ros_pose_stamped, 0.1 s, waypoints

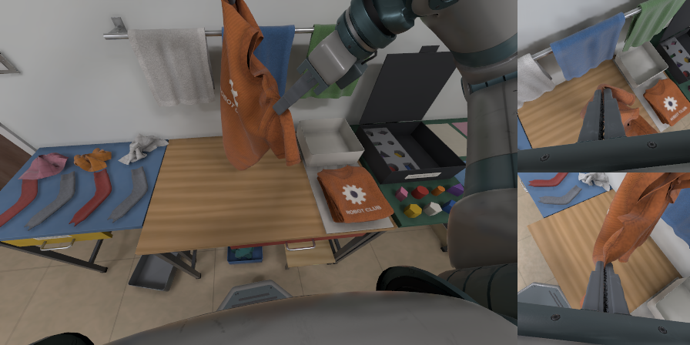R 464 -119 467, 42 40 -81, 72 -69 3, 3. L 643 -37 615, 40 -36 -84, -46 -87 15, 3. Base. Camera 130 -14 685, 60 -10 -79, -17 -99 0
right_pose: {position: {x: 0.4640, y: -0.1185, z: 0.4672}, orientation: {x: -0.875, y: -0.377, z: -0.286, w: 0.106}}
right_gripper: {position: 0.0025}
left_pose: {position: {x: 0.6429, y: -0.0367, z: 0.6149}, orientation: {x: 0.936, y: -0.212, z: 0.245, w: 0.136}}
left_gripper: {position: 0.0029}
base: {forward: 0.0000, left: 0.0000, turn_left: 0.000}

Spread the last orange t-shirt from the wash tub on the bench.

right_pose: {position: {x: 0.4548, y: -0.1419, z: 0.4898}, orientation: {x: -0.918, y: -0.319, z: -0.234, w: 0.037}}
right_gripper: {position: 0.0000}
left_pose: {position: {x: 0.6661, y: -0.0728, z: 0.6017}, orientation: {x: 0.947, y: -0.131, z: 0.260, w: 0.133}}
left_gripper: {position: 0.0025}
